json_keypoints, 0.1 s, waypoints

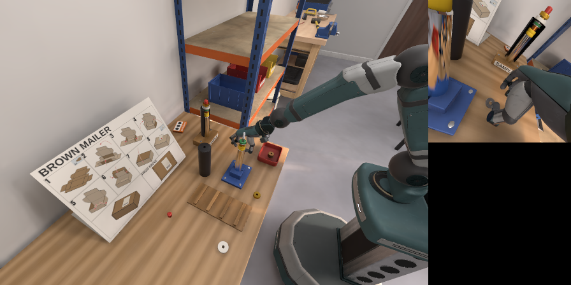R 618 -8 820, 5 17 -99, 96 -28 0, 22, tips 17 21 106, 17 73 107, 6 44 74. Base. Camera 526 598 1440, 24 -68 -70, -93 -36 3
{"arm": {"points": [612.4, -28.4, 938.5, 597.6, -2.5, 820.3, 638.4, -14.4, 820.2], "thumb": [16.5, 20.8, 106.3], "index": [17.0, 73.1, 107.5], "middle": [6.4, 43.6, 74.0]}, "base": [0.0, 0.0, 0.000]}

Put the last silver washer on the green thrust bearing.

{"arm": {"points": [612.8, -28.6, 918.5, 597.7, -2.6, 800.4, 638.4, -14.3, 800.2], "thumb": [16.4, 21.1, 107.0], "index": [17.3, 72.8, 108.3], "middle": [6.4, 43.6, 74.1]}, "base": [-0.1, 0.0, 0.000]}
